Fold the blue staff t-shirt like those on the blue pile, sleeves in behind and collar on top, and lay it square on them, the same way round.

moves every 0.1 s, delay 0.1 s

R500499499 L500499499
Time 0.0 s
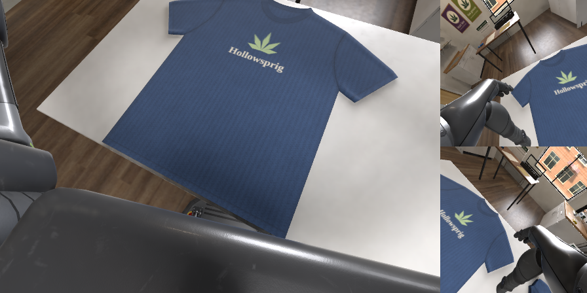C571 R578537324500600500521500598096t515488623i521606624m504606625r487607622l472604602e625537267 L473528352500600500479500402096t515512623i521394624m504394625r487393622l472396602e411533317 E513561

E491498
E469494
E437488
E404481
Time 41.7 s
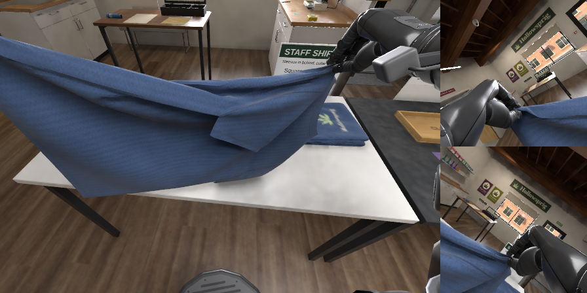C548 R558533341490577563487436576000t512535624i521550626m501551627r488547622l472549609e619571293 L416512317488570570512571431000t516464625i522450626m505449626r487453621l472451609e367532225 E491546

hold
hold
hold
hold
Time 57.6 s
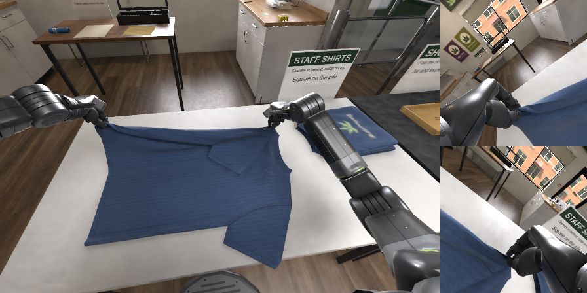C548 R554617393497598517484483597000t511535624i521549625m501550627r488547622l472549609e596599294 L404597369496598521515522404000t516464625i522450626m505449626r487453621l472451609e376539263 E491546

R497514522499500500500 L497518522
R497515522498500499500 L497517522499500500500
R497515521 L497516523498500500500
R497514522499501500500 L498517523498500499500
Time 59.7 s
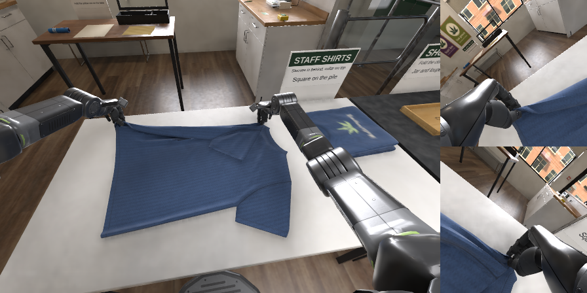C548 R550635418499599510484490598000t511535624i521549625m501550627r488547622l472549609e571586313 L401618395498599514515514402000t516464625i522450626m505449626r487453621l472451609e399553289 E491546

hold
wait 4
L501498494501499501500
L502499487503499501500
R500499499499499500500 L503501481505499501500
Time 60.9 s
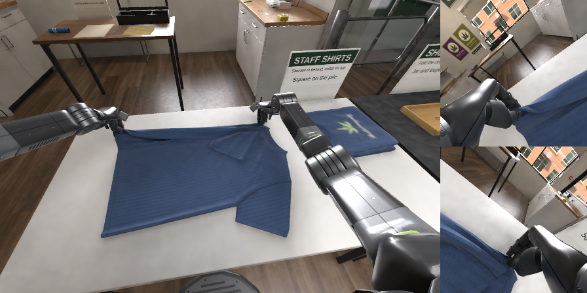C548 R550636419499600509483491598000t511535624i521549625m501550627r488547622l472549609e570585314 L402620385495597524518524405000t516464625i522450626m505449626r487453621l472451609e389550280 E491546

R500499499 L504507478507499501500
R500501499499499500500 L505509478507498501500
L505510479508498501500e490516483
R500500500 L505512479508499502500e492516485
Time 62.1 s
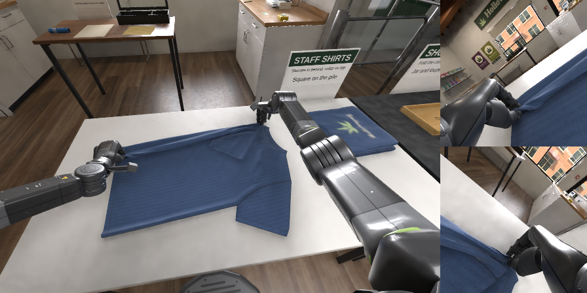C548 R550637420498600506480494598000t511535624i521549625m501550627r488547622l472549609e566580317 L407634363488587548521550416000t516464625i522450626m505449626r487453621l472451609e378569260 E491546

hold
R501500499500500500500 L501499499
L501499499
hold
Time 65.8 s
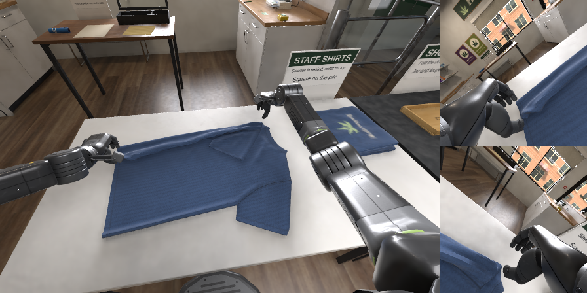C548 R551624422497599517480483596040t515519624i521574625m504574625r488575622l473577609e572583314 L409620354494595532517532407041t515481624i521426625m504425625r487425621l472423609e373556255 E491546

R504477492 L502485491495501499500
R503483493500500501500 L502489493496501499500
R502490496 L502494496
hold
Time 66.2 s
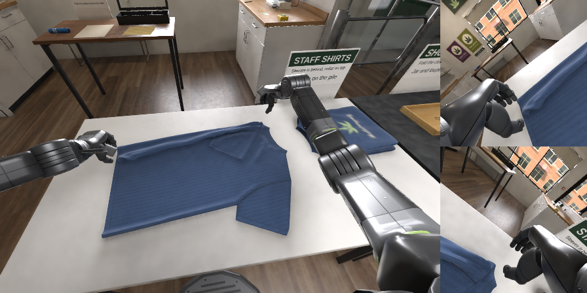C548 R552615420496599517480483596040t515519624i521574625m504574625r488575622l473577609e577584313 L410614350496597526515526405041t515481624i521426625m504425625r487425621l472423609e371552253 E491546

hold
hold
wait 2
R494499494500502500500t500494500i500506500m500506500r500506500l500506500
R485499488499505500500t500492500i500508500m500508500r500508500l500508500
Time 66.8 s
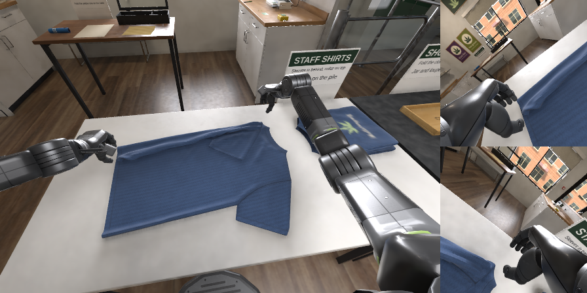C548 R552614420496599517480483596040t515519624i521574625m504574625r488575622l473577609e577584313 L410614350496597525515526405041t515481624i521426625m504425625r487425621l472423609e371552252 E491546

R477500481498508500500
R471501477497510500500
R469503476497511500500e490512496
R469504476497511500500
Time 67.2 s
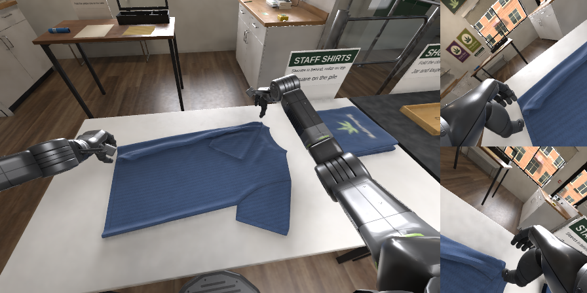C548 R543615412498599514490485598055t515512624i521582625m504582625r488582622l473585609e575589311 L410614350496597525515526405041t515481624i521426625m504425625r487425621l472423609e371552252 E491546

R470505476496511500500
R472505477496511500500
R472506477496511500500
R473507478497510500500
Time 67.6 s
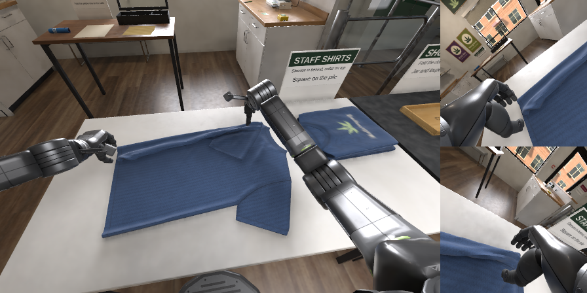C548 R530617402500600510508490599055t515512624i521582625m504582625r488582622l473585609e569594309 L410615350496597525515526405041t515481624i521426625m504425625r487425621l472423609e371552252 E491546

R473508478497511500500
R474509478497511500500
R475512478497511500500
R476517478497511501500
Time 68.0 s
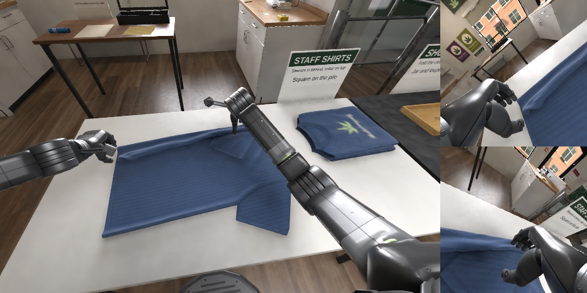C548 R518621392501600506524494597055t515512624i521582625m504582625r488582622l473585609e560598307 L410615350496597525515526405041t515481624i521426625m504425625r487425621l472423609e371552253 E491546

R479519480497511501500
R483518484497510501500
R487515487498507500500
R491511490499505500500
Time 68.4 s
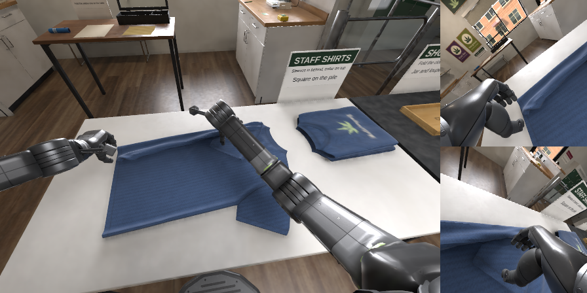C548 R508629384500600501540499592055t515512624i521582625m504582625r488582622l473585609e551601304 L410615350496597525515526405041t515481624i521426625m504425625r487425621l472423609e371552253 E491546

R495505494
hold
hold
hold
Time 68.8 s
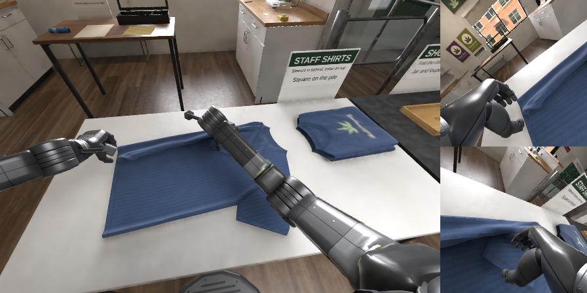C548 R505632381500600500544500590055t515512624i521582625m504582625r488582622l473585609e548603302 L410615350496597525515526405041t515481624i521426625m504425625r487425621l472423609e371552253 E491546

hold
R501499500
hold
R501499500
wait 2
Ri500493500m500493500r500493500l499495500
Ri501492501m500491502r498490501l498484501
Ri501492502m500491502r499490501l499484501
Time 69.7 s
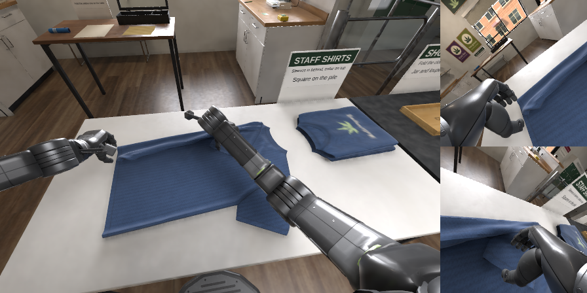C548 R505633381500600500544500590052t515511624i521578626m504579626r488579622l472581610e548602302 L410615350496597525515526405041t515481624i521426625m504425625r487425621l472423609e371552253 E491546

Ri500492501m500490501r500490501l501485499
Ri499489500m500488499r501489499l502491499
Ri499487498m500488498r501489499
hold
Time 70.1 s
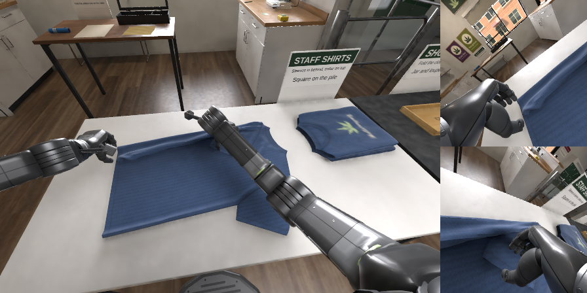C548 R505633381500600500544500590039t515511624i521567627m504565627r487565622l472563609e548602302 L410615350496597525515526405041t515481624i521426625m504425625r487425621l472423609e371552253 E491546

hold
hold
hold
R502501499
R502503499e502499501
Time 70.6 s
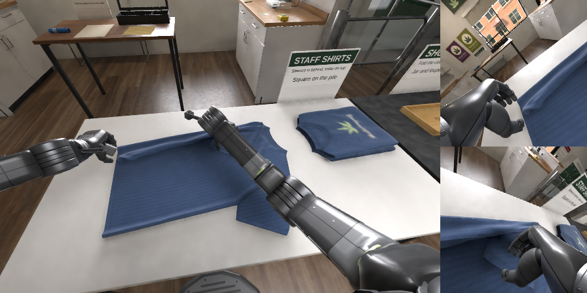C548 R505633381500600500544500590033t515511624i521560625m504560625r488560622l473562609e548602302 L410615350496597525515526405041t515481624i521426625m504425625r487425621l472423609e371552253 E491546

R501506499e502499501
R501507500
R501508499
R501506499
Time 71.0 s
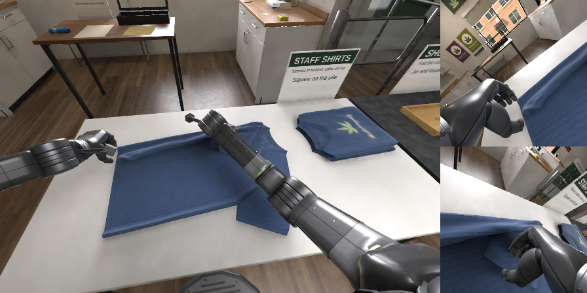C548 R506636381500600500544500590033t515511624i521560625m504560625r488560622l473562609e549603302 L410615350496597525515526405041t515481624i521426625m504425625r487425621l472423609e371552253 E491546

R501505499
R501503499
R501501499
R501500500
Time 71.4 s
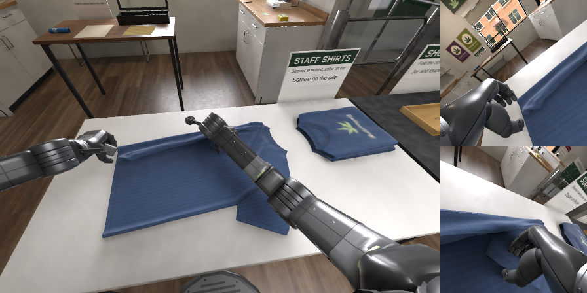C548 R506638381500600500544500590033t515511624i521560625m504560625r488560622l473562609e549603302 L410615350496597525515526405041t515481624i521426625m504425625r487425621l472423609e371552253 E491546

hold
hold
hold
R501499499t502516500
Rt501521501
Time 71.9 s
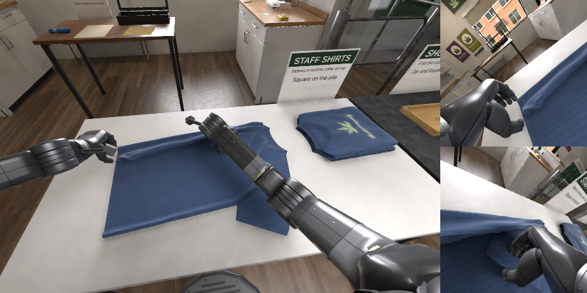C548 R506638382500600500544500590032t515512624i521559625m504559625r488560622l473562609e549603302 L410615350496597525515526405041t515481624i521426625m504425625r487425621l472423609e372552253 E491546

Rt503528497
Rt504528494
Rt504526492
hold
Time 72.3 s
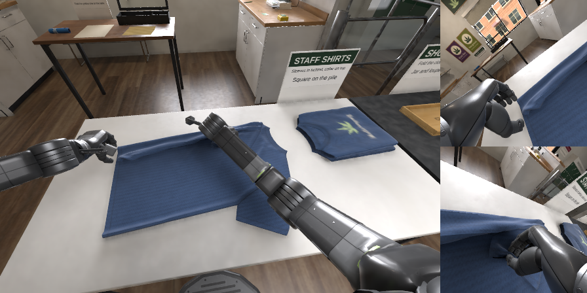C548 R506638381500600500544500590001t519544621i521560625m504559625r488560622l473562609e549603302 L410615350496597525515526405041t515481624i521426625m504425625r487425621l472423609e371552253 E491546

hold
hold
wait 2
R502497498
R503494495
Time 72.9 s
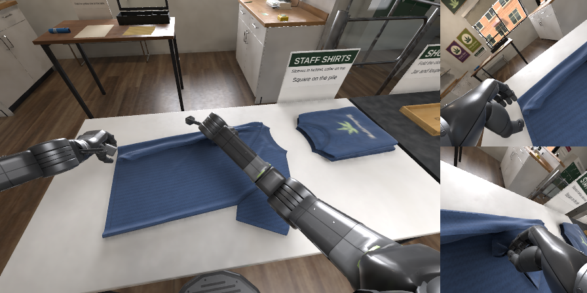C548 R506638381500600500544500590000t520550620i521564626m504560625r488560622l473562609e549603302 L410615350496597525515526405041t515481624i521426625m504425625r487425621l472423609e372552253 E491546

R504493493
R505493491501499500500
R505495489503497499500
R506498488504496498500
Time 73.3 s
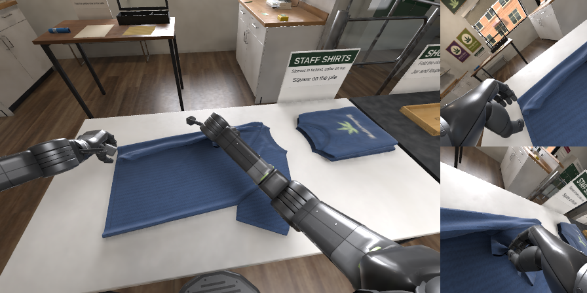C548 R507636378500600502543498590000t520551620i521565626m504560626r488560622l473562609e551605301 L410615350496597525515526405041t515481624i521426625m504425625r487425621l472423609e372552253 E491546

R507499487505496498500
R506499487505495498500
R507499488504496498500
R507500488503497499500
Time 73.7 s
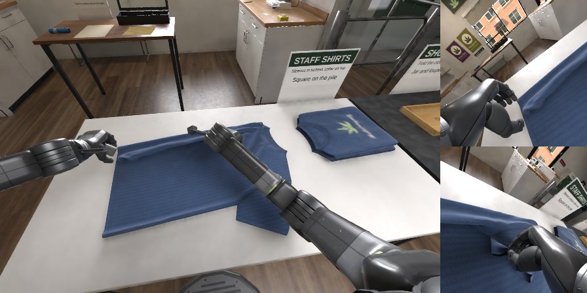C548 R510635373503600509536490593000t520551620i521565626m504560626r488560622l473562609e557609296 L410615350496597525515526405041t515481624i521426625m504425625r487425621l472423609e371552253 E491546

R506500490503497499500
R504499493502497499500
R502499496
R501499498
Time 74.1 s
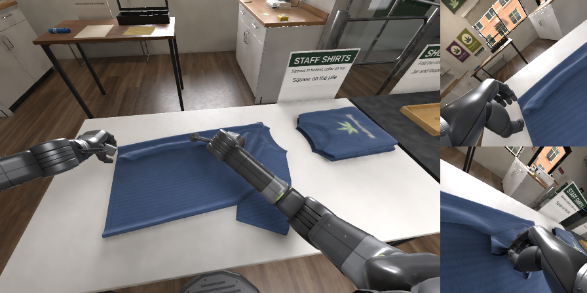C548 R512636370505599513532486594000t520551620i521565626m504560626r488560622l473562609e562612293 L410615350496597525515526405041t515481624i521426625m504425625r487425621l472423609e371552253 E491546

hold
hold
Rt494475505i500498499m500504500r500505500l500504500
Rt493464505i500504499m500511500r500510500l500509500
Rt493456502i499512498m500515499r500513500l500511500
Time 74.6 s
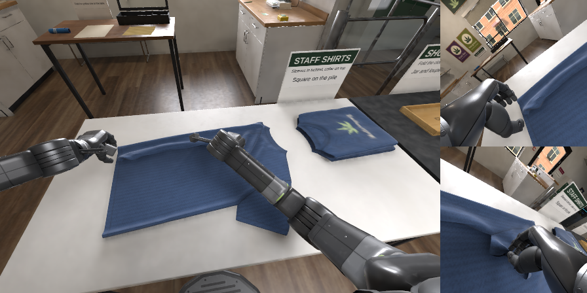C548 R512636370504599513532487594007t517540623i521563626m504562625r488562622l473564609e562612293 L410615350496597525515526405041t515481624i521426625m504425625r487425621l472423609e371552253 E491546

Rt498477500i500517500m500516500r500516500l500513500
Rt501492499i500514500m500512500r500512500l500514500
Rt502501500r500509500
Rt501502500
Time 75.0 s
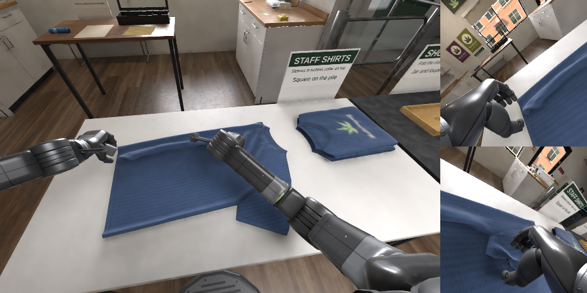C548 R512636370504599513532487594056t514510624i521581625m504580625r488580622l472582610e562612293 L410615350496597525515526405041t515481624i521426625m504425625r487425621l472423609e371552253 E491546

hold
R501498499
R501493498
R503486497501499500500
R505480493500496500500
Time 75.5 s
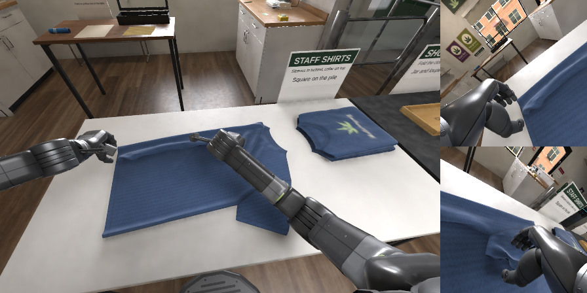C548 R512635370504599513532487594056t515511624i521582625m504582625r488583622l473584610e562612293 L410615350496597525515526405041t515481624i521426625m504425625r487425621l472423609e371552253 E491546

R508477490498493500500
R512477488497492501500e518496503
R514478486497491501500e521496502
R515481484497491501500
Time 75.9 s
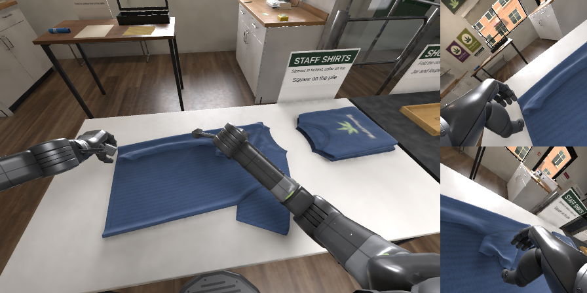C548 R515625366503599511524488596056t515511624i521582625m504582625r488583622l473584610e567611294 L410615350496597525515526405041t515481624i521426625m504425625r487425621l472423609e371552253 E491546

R515485483497492501500
R513489486498494500500
R511492490498496500500
R506496494
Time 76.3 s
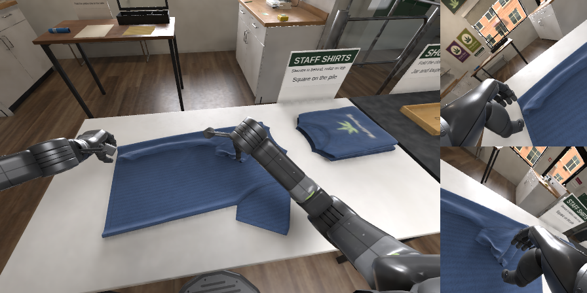C548 R520619359501600508512492599056t515511624i521582625m504582625r488583622l473584610e575610293 L410614350496597525515526405041t515481624i521426625m504425625r487425621l472423609e371552253 E491546

hold
hold
hold
hold
B499500500
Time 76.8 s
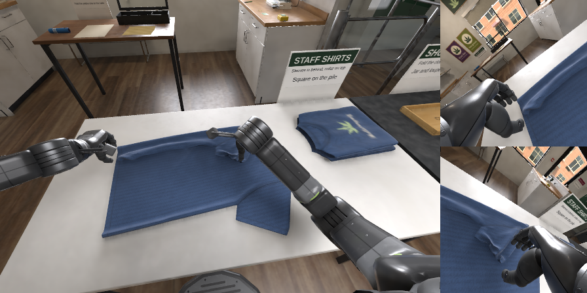C548 R522618358501600507511493599056t515511624i521582625m504582625r488583622l473584610e577610293 L410614350496597525515526405041t515481624i521426625m504425625r487425621l472423609e371552253 E491546

B490501500
B476502499
B464503498
B461503498
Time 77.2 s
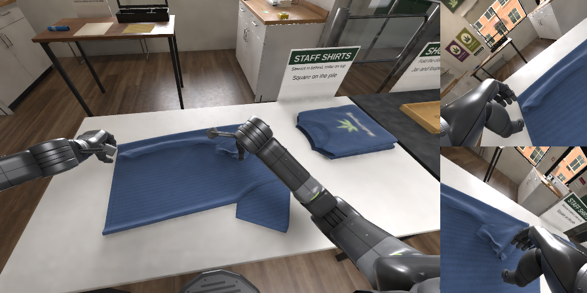C549 R522619357501600506511494599056t515511624i521582625m504582625r488583622l473584610e577610290 L410615349496597525515525404041t515481624i521426625m504425625r487425621l472423609e371551250 E491546

B468503499
B483502500
hold
hold
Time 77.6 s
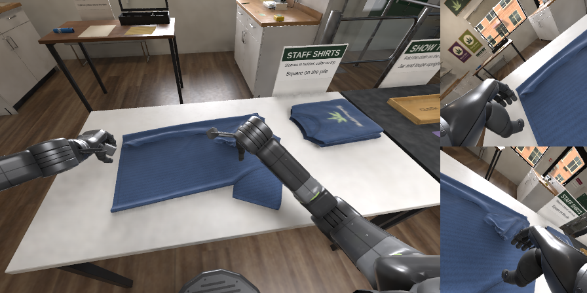C548 R521617359501600508511492599056t515511624i521582625m504582625r488583622l473584610e576610296 L410613352496596527515527405041t515481624i521426625m504425625r487425621l472423609e371552256 E491546

hold
hold
hold
hold
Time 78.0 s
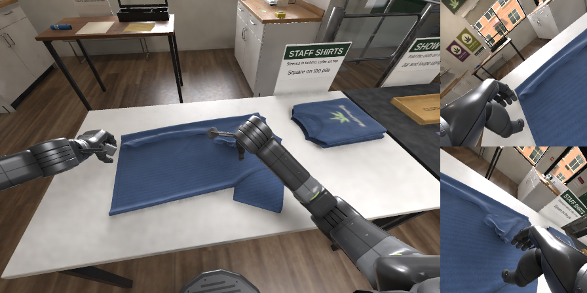C548 R522618358501600506511494599056t515511624i521582625m504582625r488583622l473584610e577610291 L410615350496597525515525404041t515481624i521426625m504425625r487425621l472423609e371552252 E491546

hold
hold
hold
R507499491500498500500t500502500i500498500m500498500r500498500 L503499493499500500500t500502500i500498500m500498500r500498500l500498500
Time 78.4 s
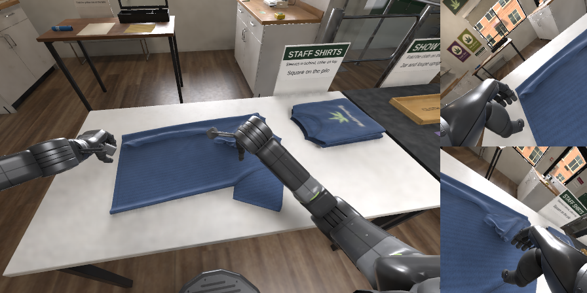C548 R522618358501600507511493599056t515511624i521582625m504582625r488583622l473584610e577610293 L410614350496597525515526405041t515481624i521426625m504425625r487425621l472423609e371552253 E491546

R514499481500495500500t500505500m500499500l500499500 L505499484498501500500t500505500i500494500m500494500r500494500l500494500
R521500471499492500500t501509500i500496500m500498500 L507500476496502500500t500505500
R524502466499490500500t500500501i500499500m500499500 L508503472495502500500
R524504465499489500500 L508506471495502499500
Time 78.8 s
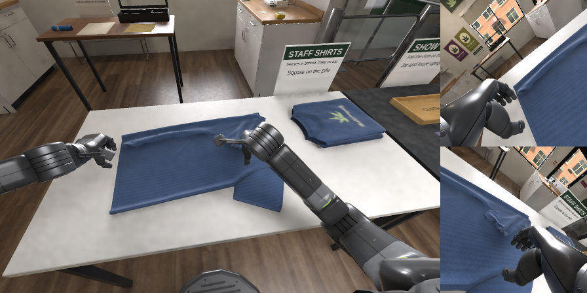C548 R527618351501600506504494600049t515516624i521580625m504581625r488581622l473583610e584611287 L412615344497597522514522404049t515485624i521421625m504420625r487421621l472418609e370552249 E491546

R523505466498488500500t500496500 L508509471494502499500
R521506467498489500500 L507511472494502500500
R520507469499489500500 L507512473495502500500
R518509471499489500500 L507514473494502499500
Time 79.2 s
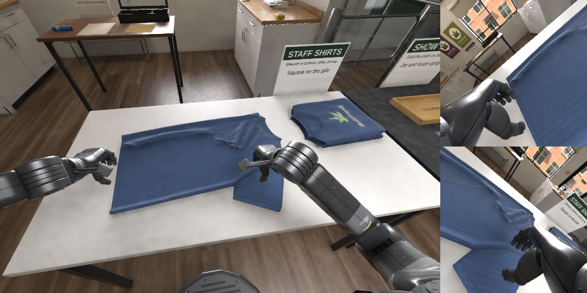C548 R537621336500600505487495599051t515513624i521580625m504580625r488581622l473583610e600611274 L415619332498599514511514402052t515486624i521420625m504419625r487420621l472418609e368552244 E491546

R516512472498490500500e534483469 L506516474494502499500e498499491
R513517476498492500500e529483470 L505519477495502500500
R511521480499494500500e522486472 L504521481495501500500
R507521485499495500500 L503521485495501499500
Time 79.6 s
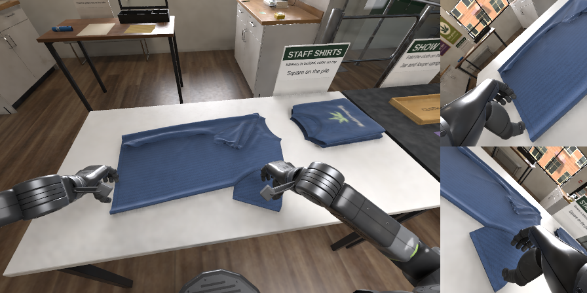C548 R543626324499600503472497596051t515513624i521580625m504580625r488581622l473583610e615604261 L417626321499600507508507401052t515486624i521420625m504419625r487420621l472418609e367553240 E491546

R505516491499497500500 L502515490
R503508496 L501507495499500500500
R501502499 L500502499499500500500
L500500501
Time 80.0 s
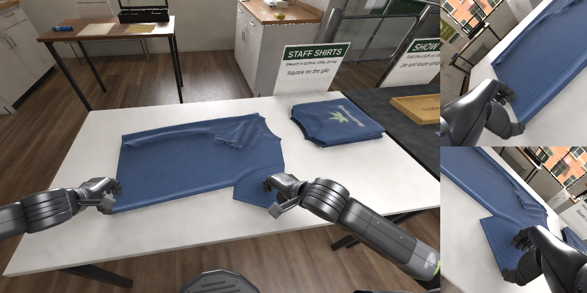C548 R546633320499600502467498595051t515513624i521580625m504580625r488581622l473583610e619601254 L419633315500600502508502400052t515486624i521420625m504419625r487420621l472418609e367554239 E491546

hold
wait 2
R500500501 L500500501
R500501501 L500500502
R500501501
